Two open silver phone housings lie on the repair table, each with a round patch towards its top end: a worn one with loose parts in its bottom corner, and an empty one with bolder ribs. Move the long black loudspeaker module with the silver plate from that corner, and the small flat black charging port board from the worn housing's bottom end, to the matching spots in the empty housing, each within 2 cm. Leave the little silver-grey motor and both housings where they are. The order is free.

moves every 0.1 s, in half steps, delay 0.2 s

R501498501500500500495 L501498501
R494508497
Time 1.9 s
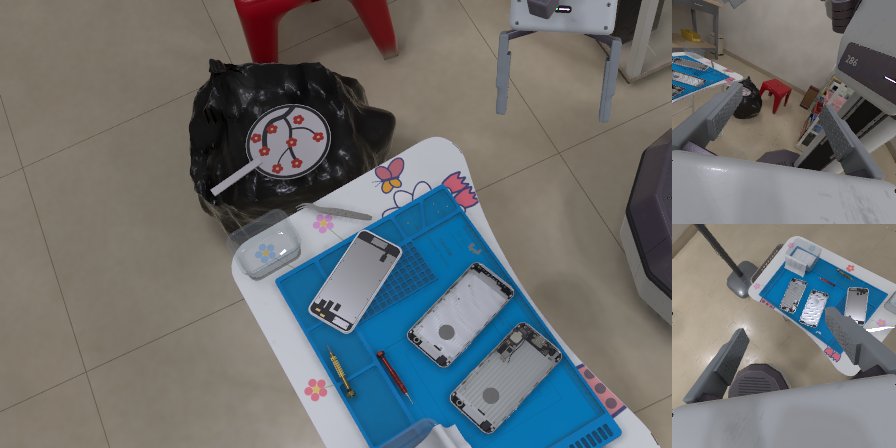C562 R529728396487573433402501519104e528671505 L634744369432507573572490569104e737741352

R481524491499502501488
R467538482499504501500 L501500501
R457548476499504501488
R453556472499506501500
R453566469499506501485
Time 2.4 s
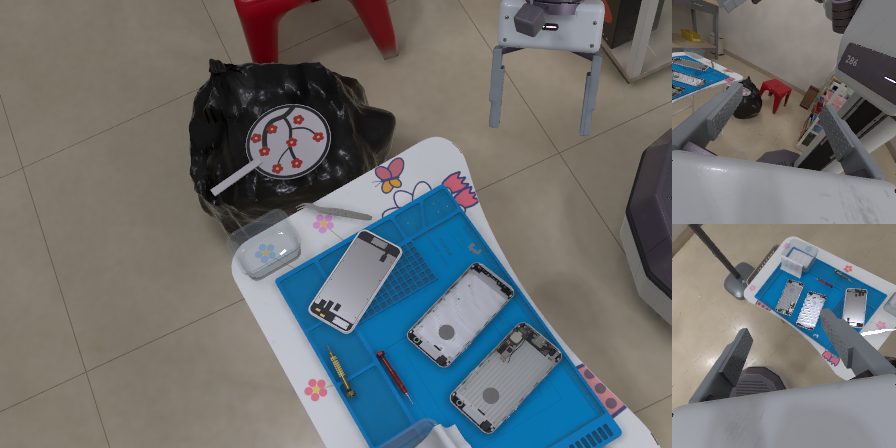C562 R523735392486573433402500521087e525676501 L634744369432507573572490569104e737741352

R459572464497510503500
R469576463497514506483
R483578459495520509500
R497578456493526510482
R510580454493530510500
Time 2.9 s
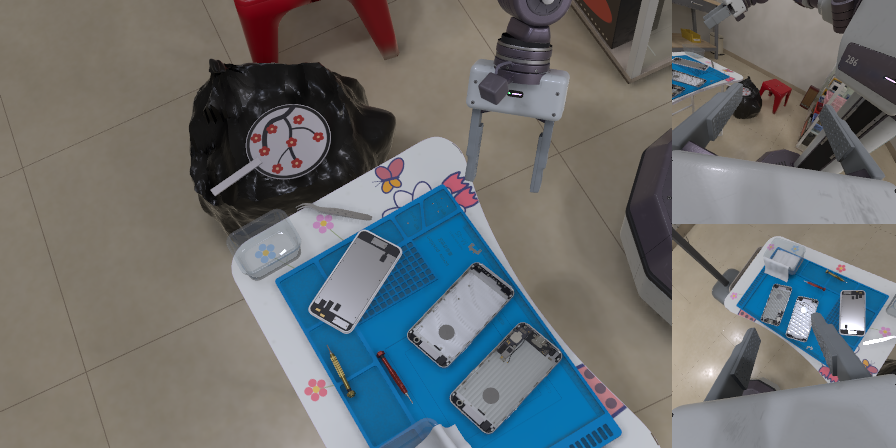C562 R513754383477571433405498531061e517691490 L634744369432507573572490569104e737741352

R516582454493530510483
R519582454492528509500
R519582454492528509484
R516574460493526510500
R516564463493524510500e523588450
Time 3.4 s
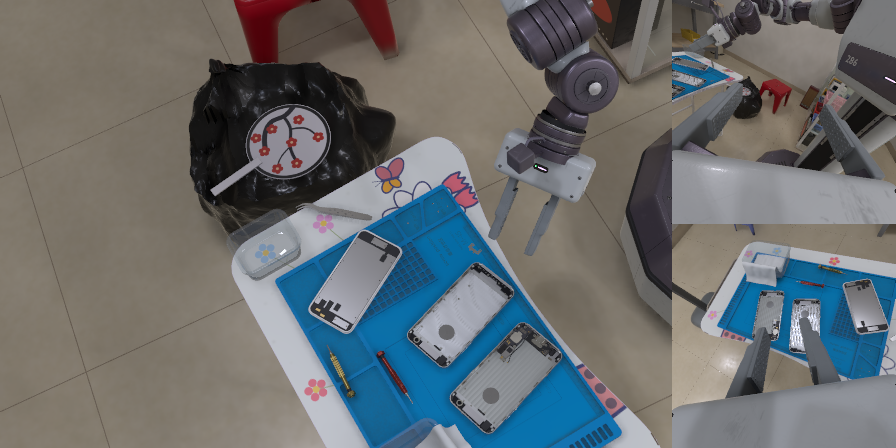C562 R516776371456564438416494554033e514720470 L634744369432507573572490569104e737741352

R515554470493520507494e517554461
R512544476494518506500e507526457
R511536480496514504495
R507528484496512504500
R504524487496510504500e498488435
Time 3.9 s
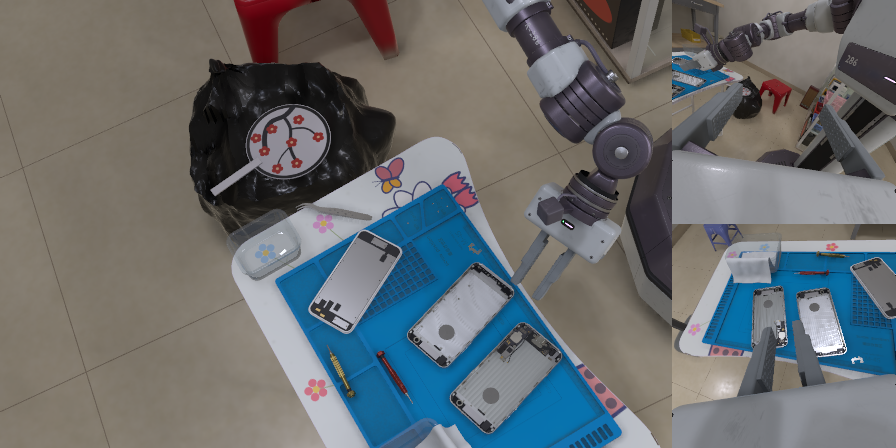C562 R519790363442559444427492568020e517733458 L634744369432507573572490569104e738740352

R500514492e500494456
R503508500
hold
R504500504500500500500
hold
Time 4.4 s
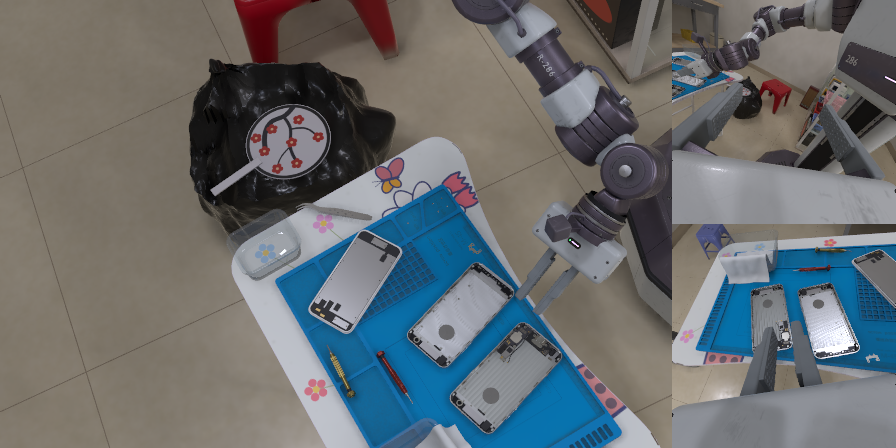C562 R519794361438557446430492571020e516730449 L634744369432507573572490569104e737740352

R501504499501500501500
R497514494504502501500
R491528489507502504500
R485538486510502504500
R485540483510500504500
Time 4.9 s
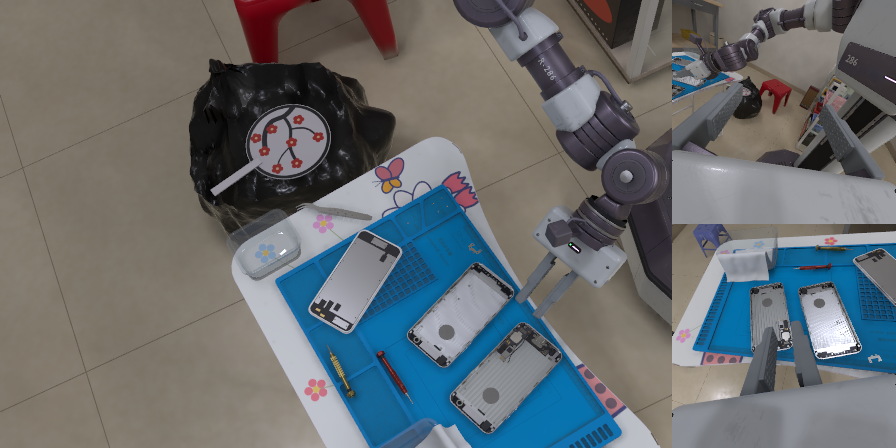C562 R518797360437558448431488571020e518734449 L634744369432507573572490569104e738740352

R487540488510502504500
R488530489507502504500
R494524492506500503500
R496518493504500501500
R498510496503500500500
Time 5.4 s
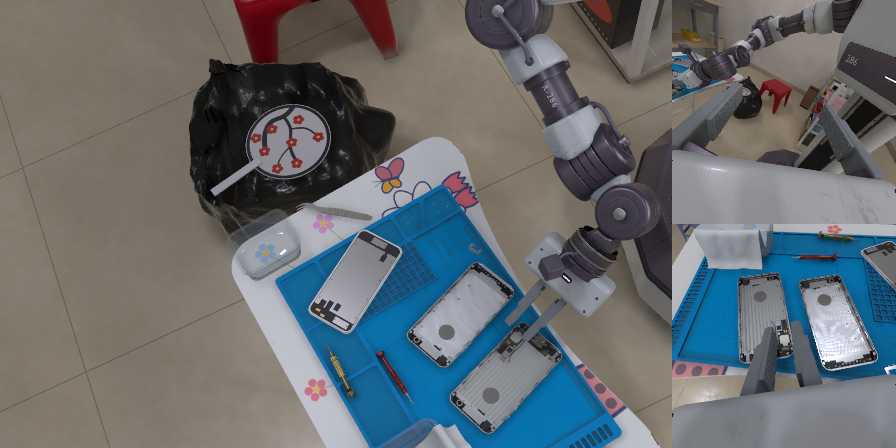C562 R515806356435560454432481571020e522741445 L634744369432507573572490569104e737740352

R499504499
hold
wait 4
R503496503
hold
hold
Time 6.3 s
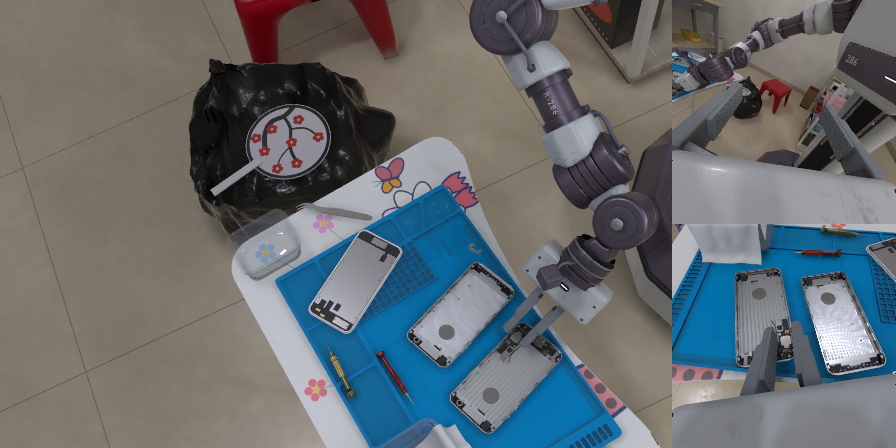C562 R514808355435560454432480570020e523743445 L634744369432507573572490569104e738740352

hold
R499504501
R497510500
R499512499
R500508500
R501504501
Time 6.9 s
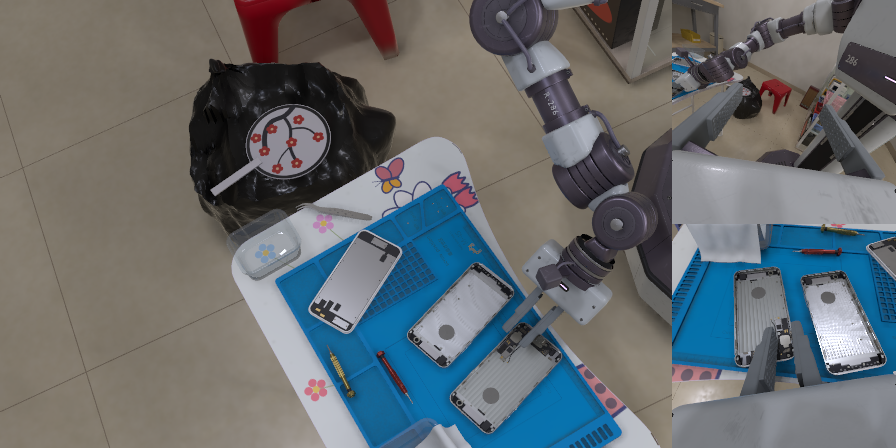C562 R514809355435560454432480571020e523743444 L634744369432507573572490569104e738740352

R503502503
hold
R501500501
hold
R503500500
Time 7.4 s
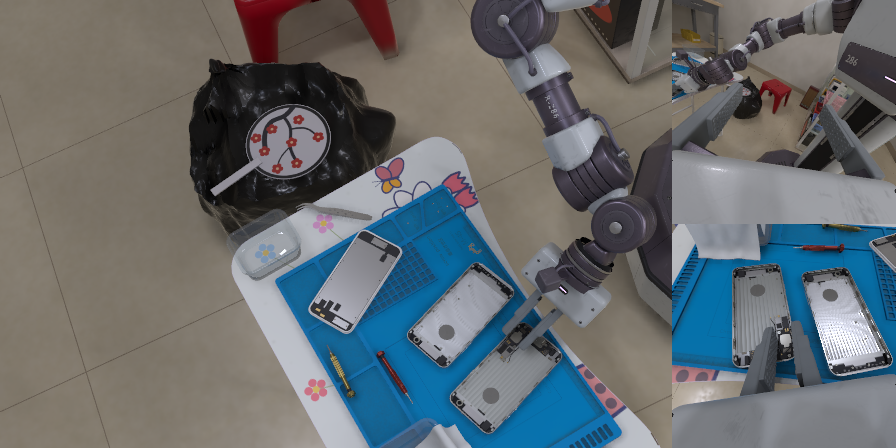C562 R514810355435560454432480571020e523743444 L634744369432507573572490569104e738740352

hold
hold
hold
hold
hold
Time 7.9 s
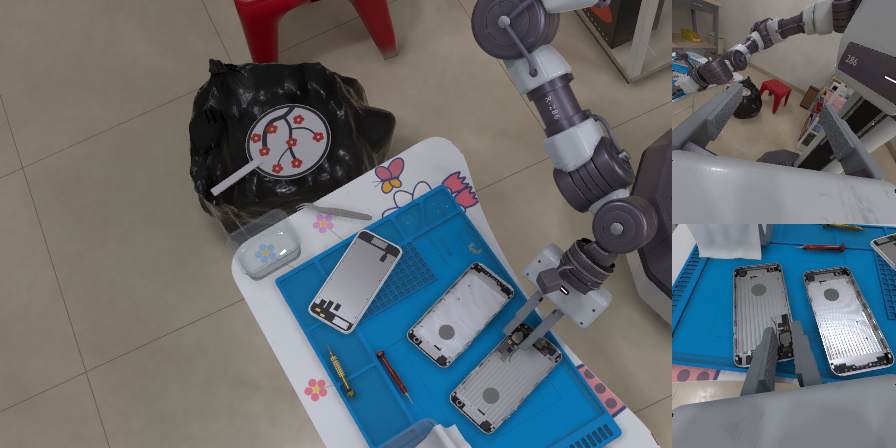C562 R514810354435560454432480571019e524743444 L634744369432507573572490569104e738740352

hold
R500500503501500501493
hold
hold
hold
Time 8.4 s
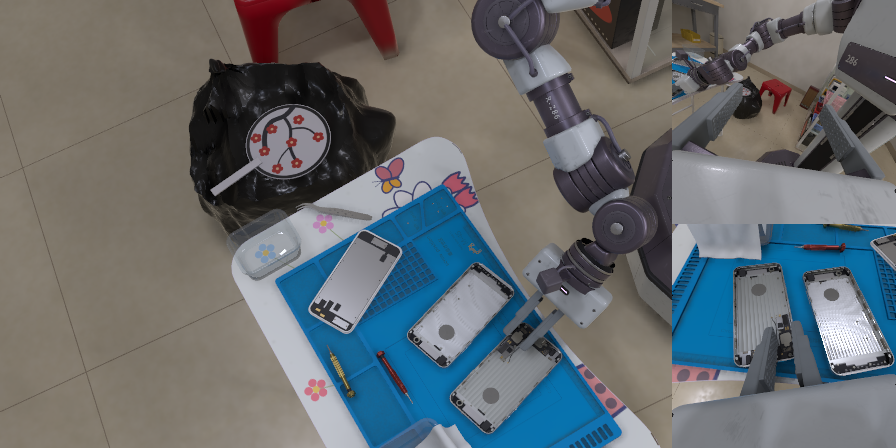C562 R514810355434560455432479570019e523743443 L634744369432507573572490569104e738740352

hold
hold
hold
hold
hold
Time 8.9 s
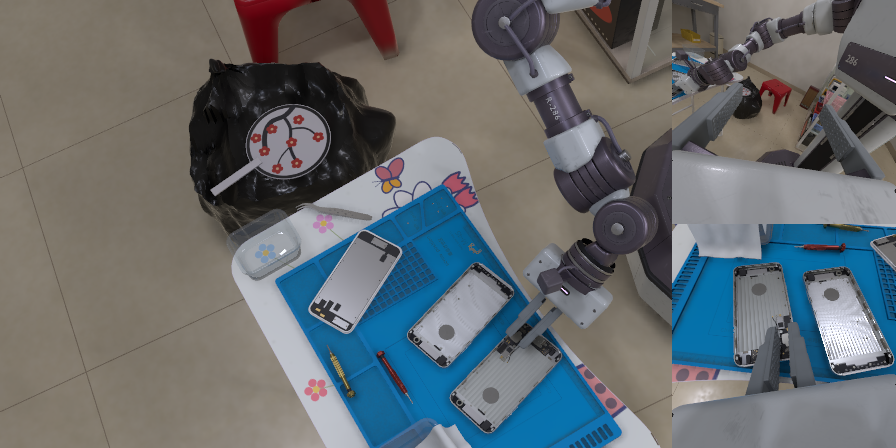C562 R514811355434560455432479570013e524743443 L634744369432507573572490569104e738740352

hold
hold
R501496501
R501492501
R500488500
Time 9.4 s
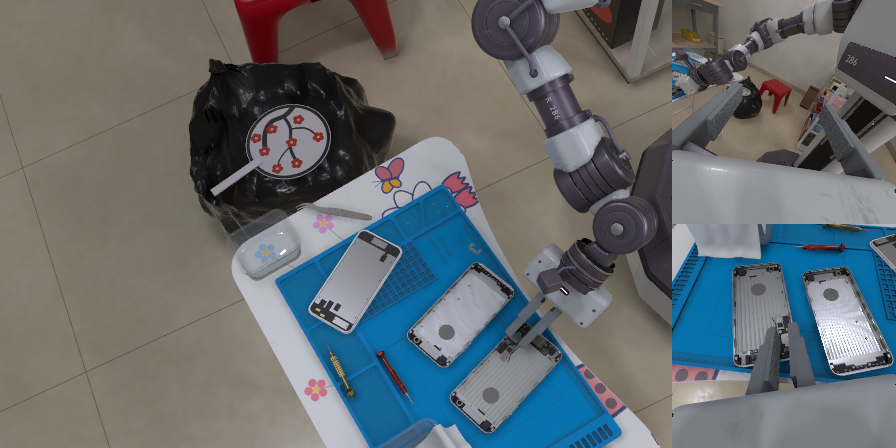C562 R514810355434560455432479570013e524743443 L634744369432507573572490569104e738740352

R500486500
R501486501
R501486501
hold
R501494501
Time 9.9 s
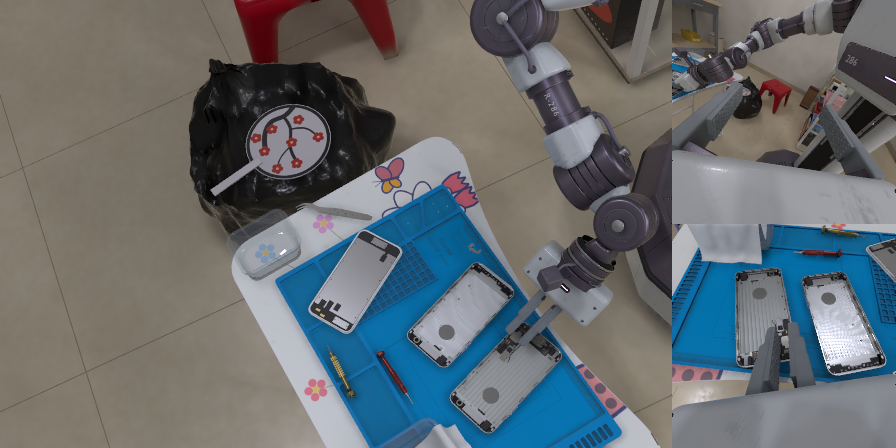C562 R514808355434560455432479570013e523743445 L634744369432507573572490569104e738740352

hold
hold
hold
R499504501499500499506
R499508501497500497500
R500512503
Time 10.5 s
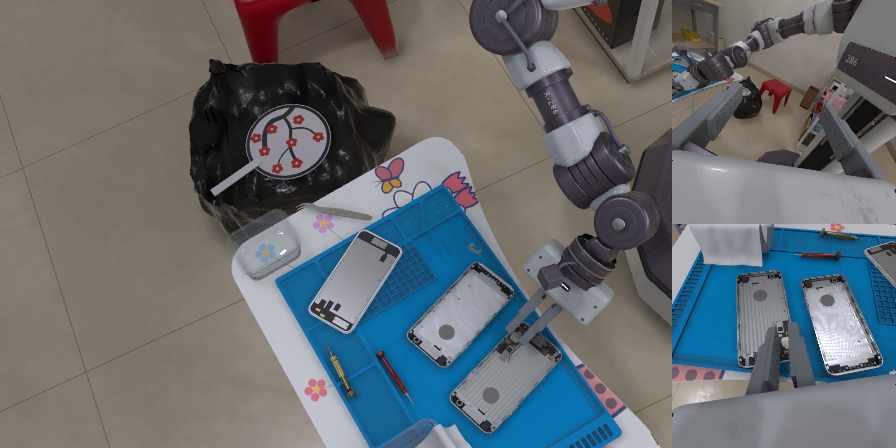C562 R514807355435560455432479570013e523743445 L634744369432507573572490569104e738740352

R500512503
R501508501
R500504500
R501504501
R501504501
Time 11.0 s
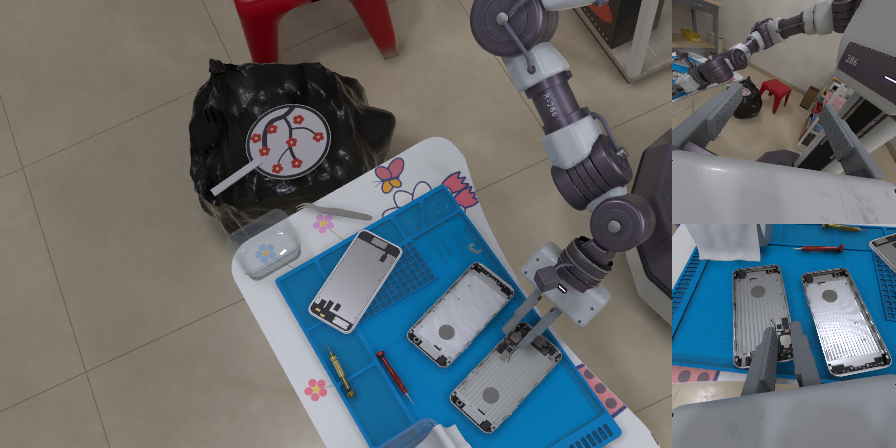C562 R514810355435561454432481571019e523743445 L634744369432507573572490569104e738740352

hold
hold
R501500501
R503500500
hold
hold
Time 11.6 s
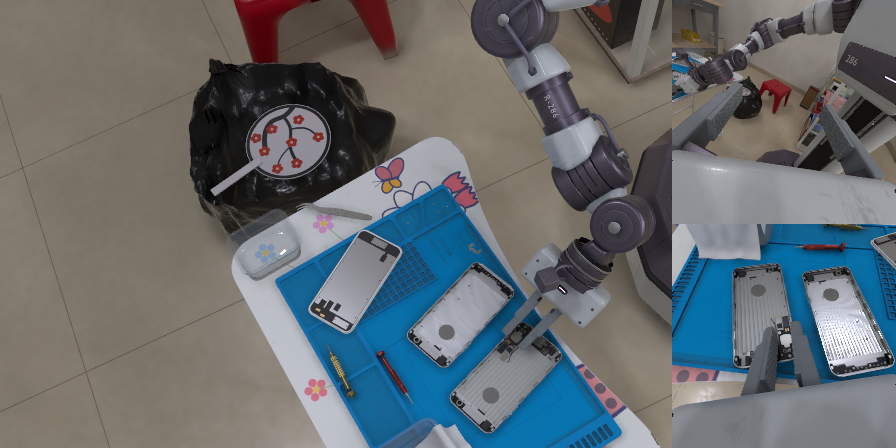C562 R514810355435561454432481571018e523743444 L634744369432507573572490569104e738740352

hold
hold
hold
hold
hold
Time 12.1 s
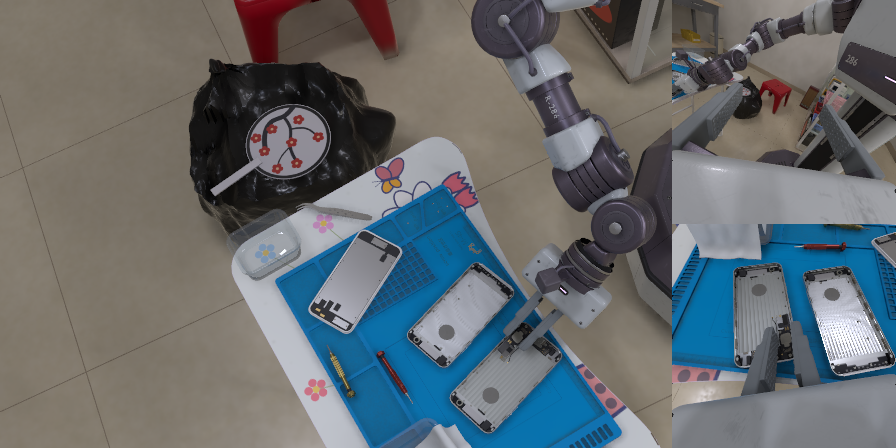C562 R514811354435561454432481571018e524743444 L634744369432507573572490569104e737740352

hold
hold
hold
hold
hold
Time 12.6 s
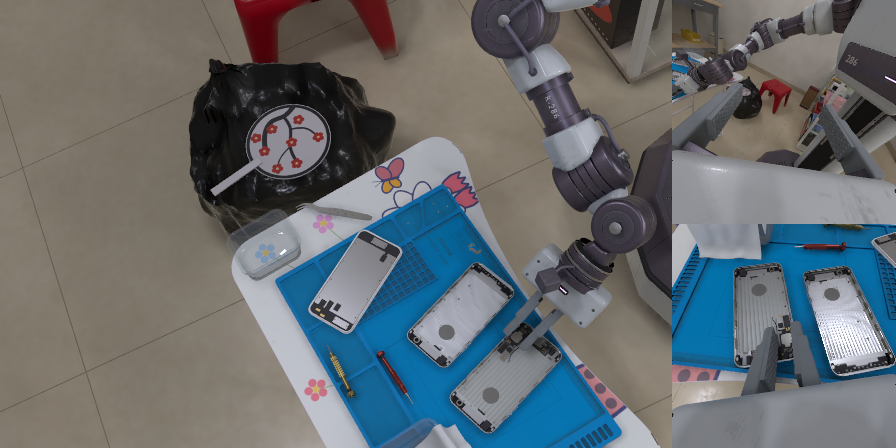C562 R514811354435561454432481571018e523743444 L634744369432507573572490569104e737740352

hold
hold
R501500501500500500494
hold
hold
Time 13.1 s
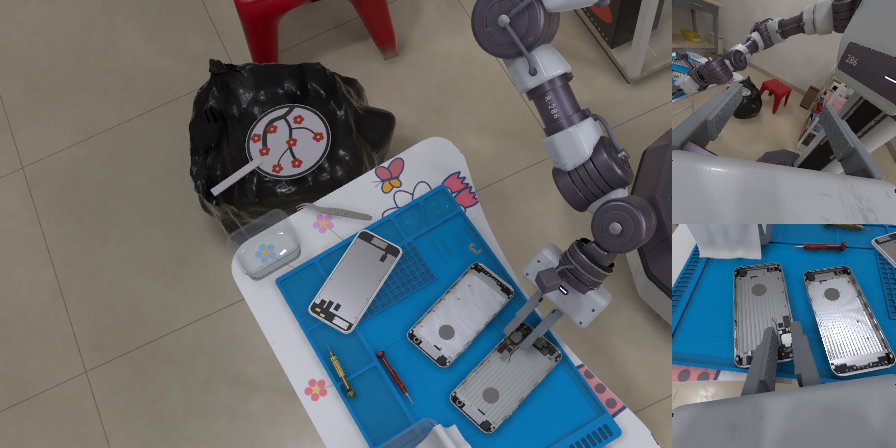C562 R514811354435561454432481571016e524743444 L634744369432507573572490569104e738740352

hold
hold
hold
hold
hold
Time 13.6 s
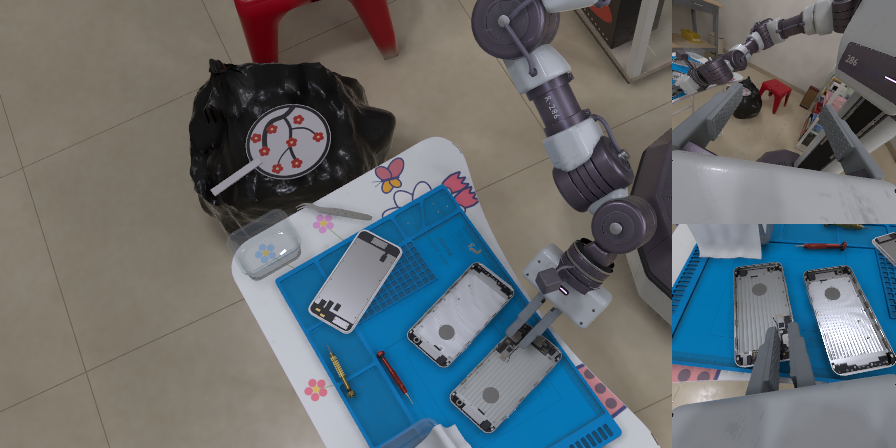C562 R514811354435561454432481571013e524743444 L634744369432507573572490569104e738740352

hold
hold
hold
hold
hold
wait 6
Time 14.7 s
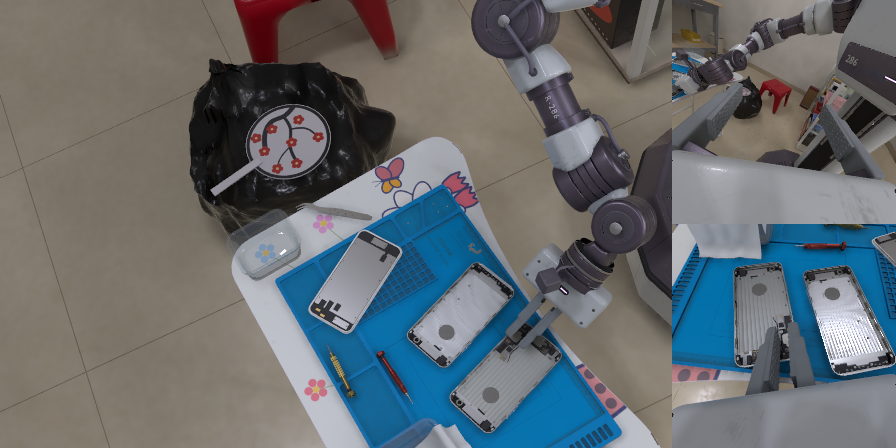C562 R514811354435561454432481571012e524743444 L634744369432507573572490569104e738740352

hold
hold
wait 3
R499496501
R499494501
R501492501
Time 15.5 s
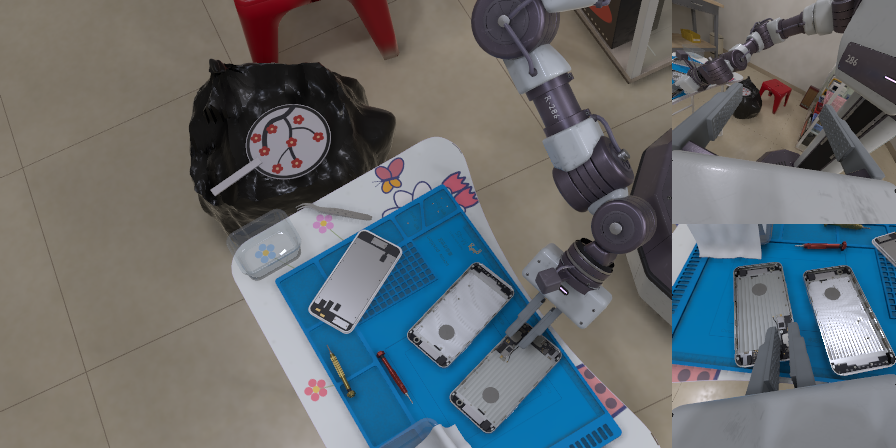C562 R514811354435561454432481571012e524743444 L634744369432507573572490569104e738740352

R501494501500500500507
R500496503
hold
R500500503
R500502503
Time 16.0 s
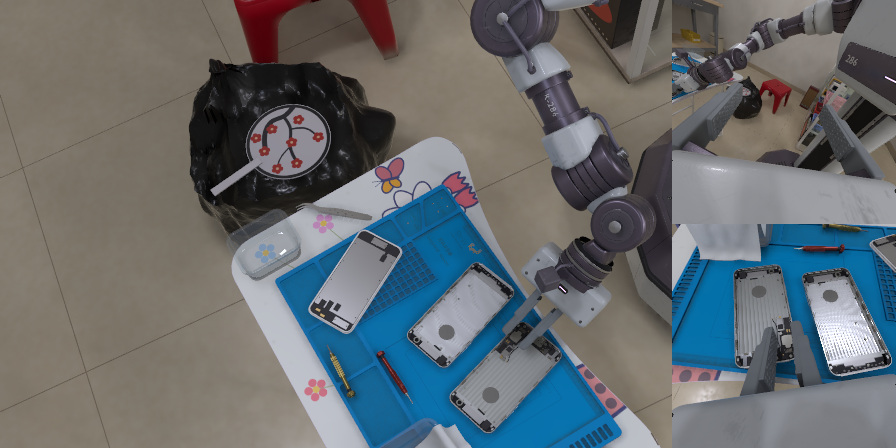C562 R514810355435561454432481571019e523743445 L634744369432507573572490569104e738740352

R500504503
R501504501
hold
hold
hold
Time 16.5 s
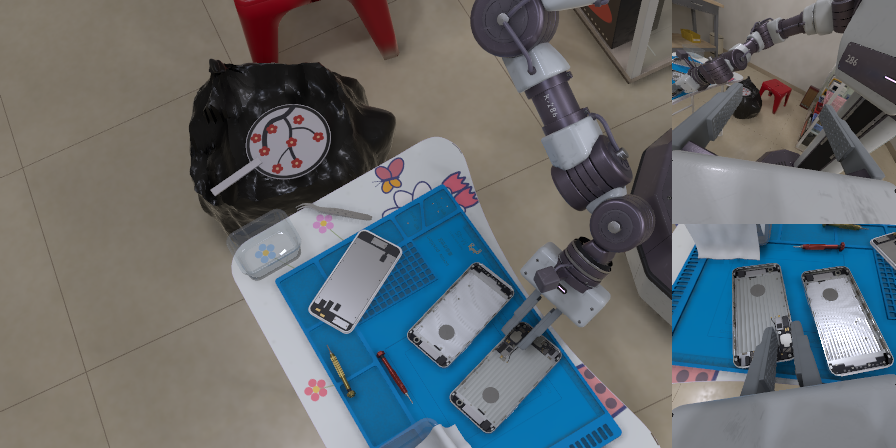C562 R514810355435561454432481571019e523743444 L634744369432507573572490569104e738740352

R503500500
hold
R503500500
hold
hold
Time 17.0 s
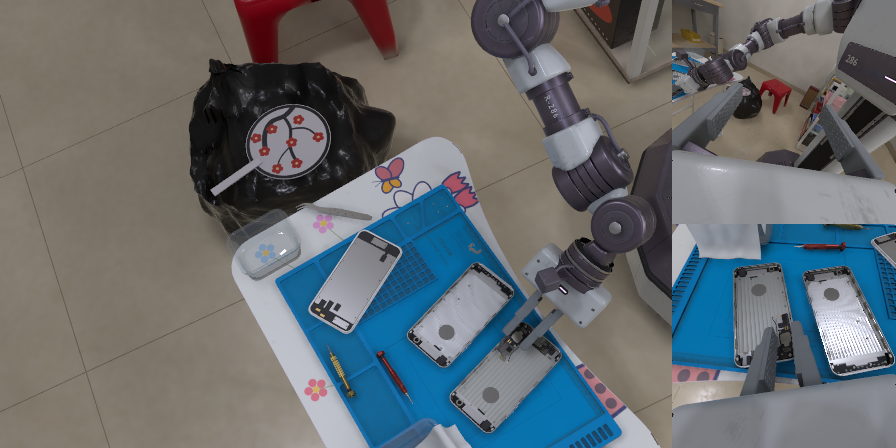C562 R514811355435561454432481571019e523743444 L634744369432507573572490569104e737740352

hold
hold
hold
R499500501
hold
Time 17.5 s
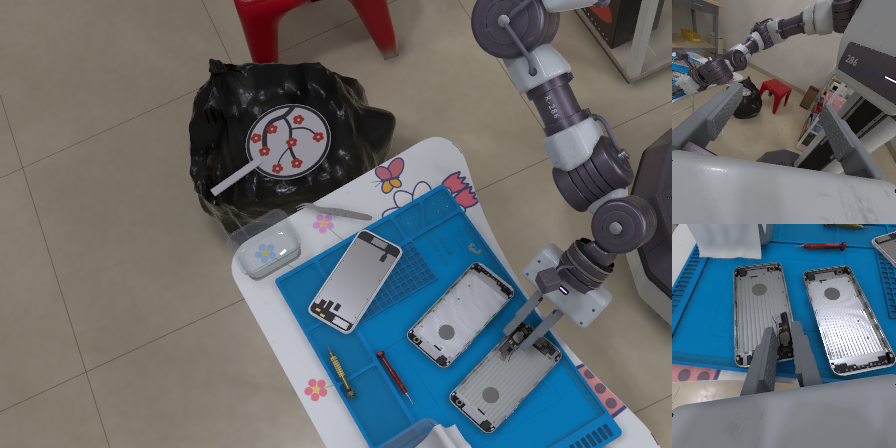C562 R514811354435561454432481571019e524743444 L634744369432507573572490569104e738740352

hold
hold
hold
hold
hold
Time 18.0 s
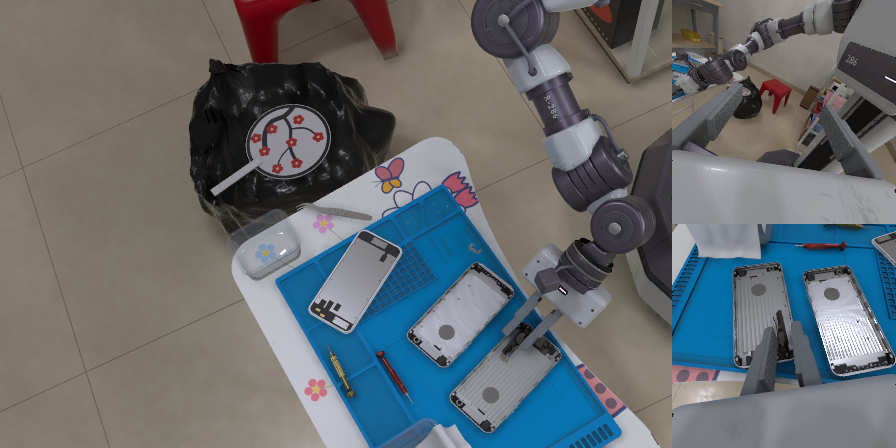C562 R514811355435561454432481571019e524743444 L634744369432507573572490569104e737740352

hold
hold
hold
hold
hold
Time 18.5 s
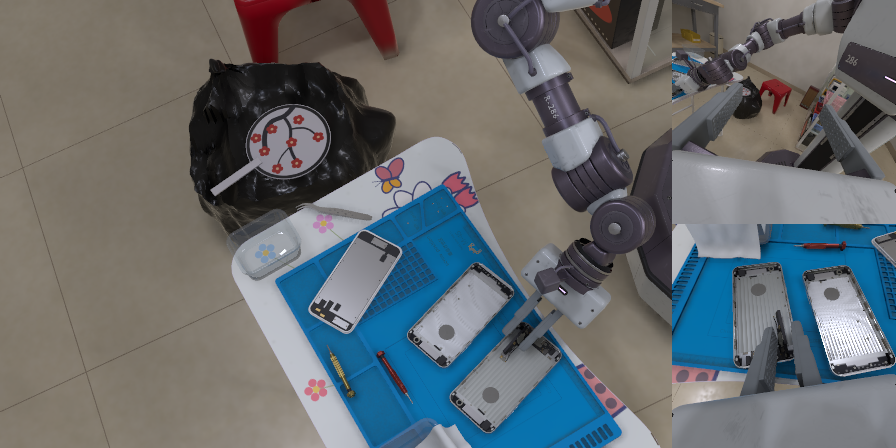C562 R514811355435561454432481571019e524743444 L634744369432507573572490569104e738740352

hold
hold
hold
hold
hold
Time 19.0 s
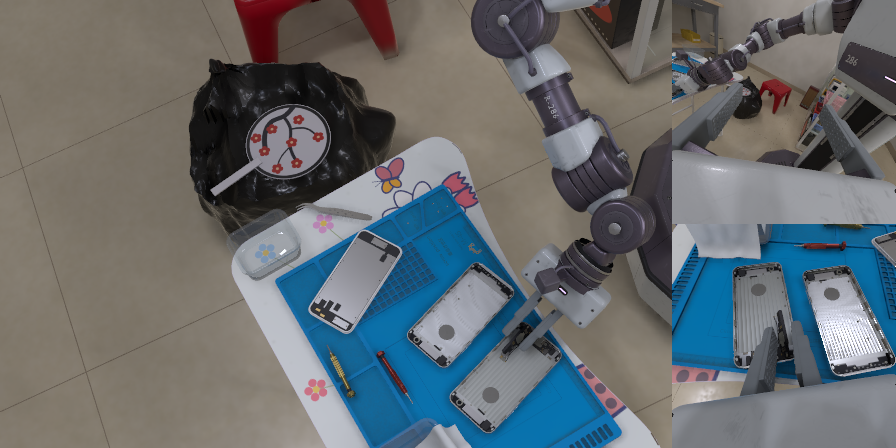C562 R514811354435561454432481571019e524743444 L634744369432507573572490569104e738740352

hold
hold
hold
hold
hold
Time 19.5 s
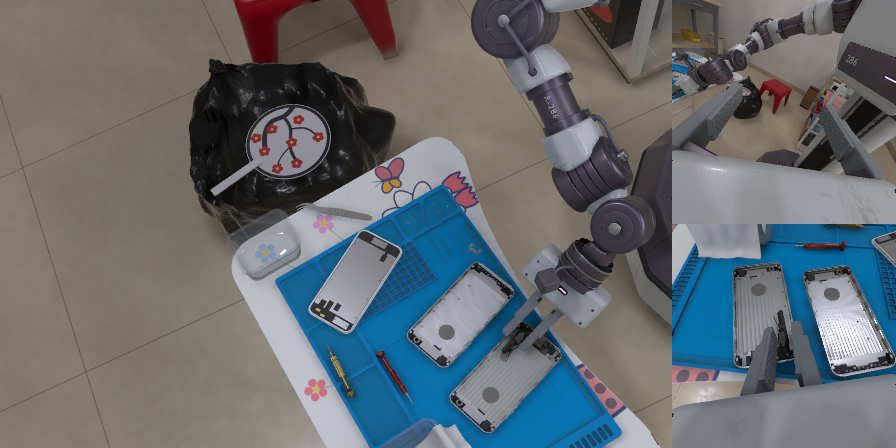C562 R514811354435561454432481571019e524743444 L634744369432507573572490569104e738740352

hold
R501500501499500501493
hold
hold
hold
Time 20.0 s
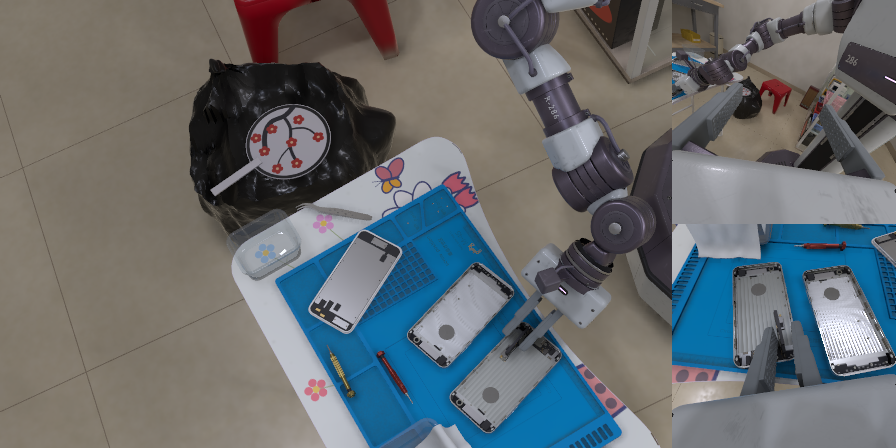C562 R514811355435560454432481571015e523743443 L634744369432507573572490569104e738740352

hold
hold
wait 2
R500496500496496493500
R501494499490492488500
R501494499487490488500
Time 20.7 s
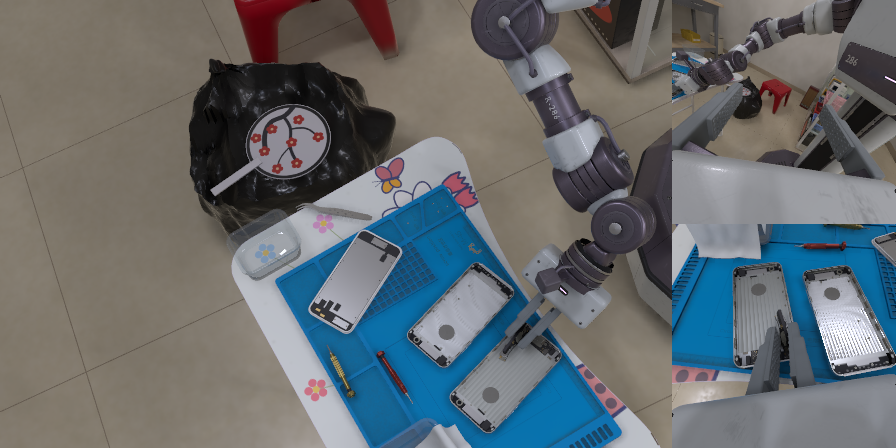C562 R514811354435560453432481571012e523743445 L634744369432507573572490569104e738740352

R503494497487488488500
R503494494488488486500
R501492496490490488500
R501494499493494493500
hold
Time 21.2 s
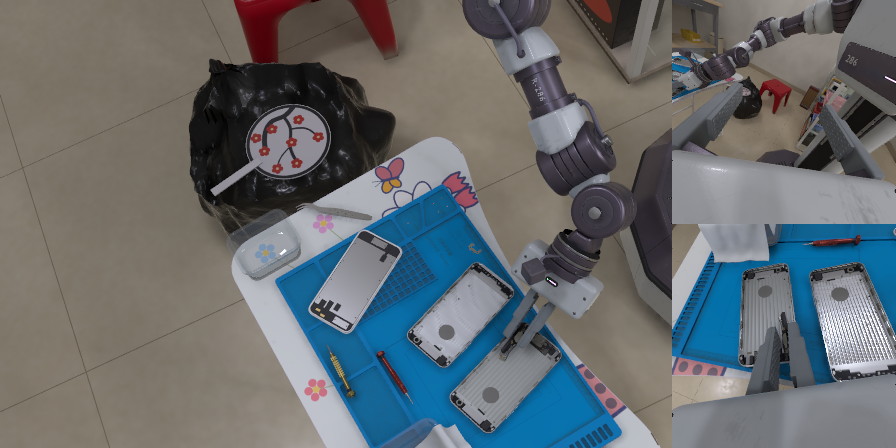C562 R514810353447562442424497565012e521740452 L634744369432507573572490569104e738740352

R504498501499498499500
hold
R501498501
hold
hold
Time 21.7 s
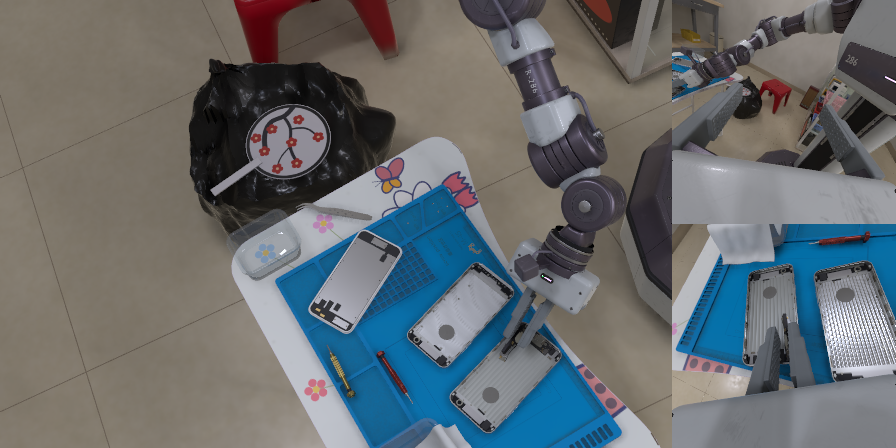C562 R515809353450562439423500563012e520739453 L634744369432507573572490569104e737740352

hold
hold
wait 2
R501498501500500500487
hold
hold
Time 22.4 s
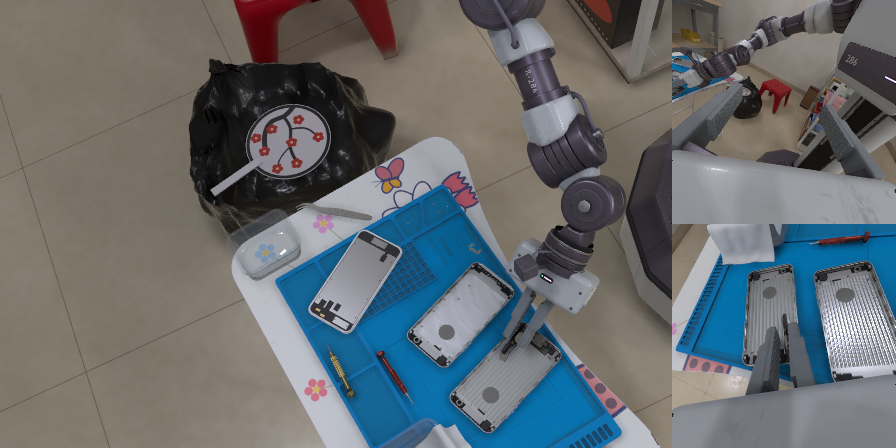C562 R514809353450562439423500563012e520739453 L634744369432507573572490569104e737740352

hold
hold
hold
hold
hold
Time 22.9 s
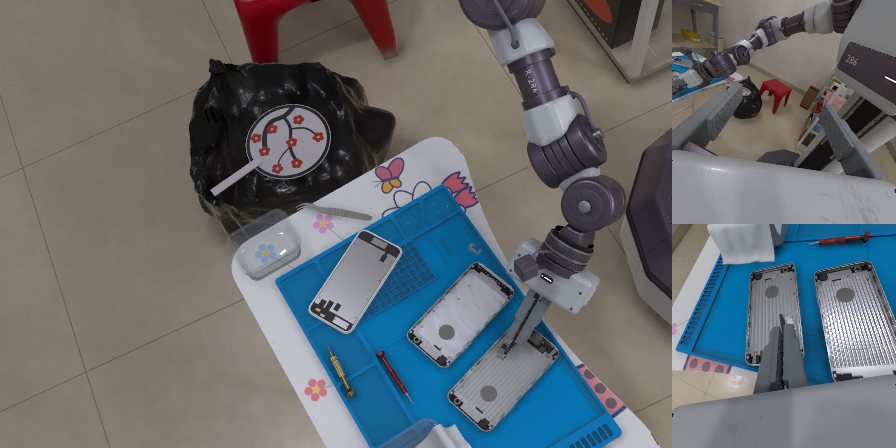C562 R514809353450562439423500563003e520739453 L634744369432507573572490569104e738740352

hold
R501494501
R500490500
R500488500
R500486503
R500486503
R501488501
R503492500
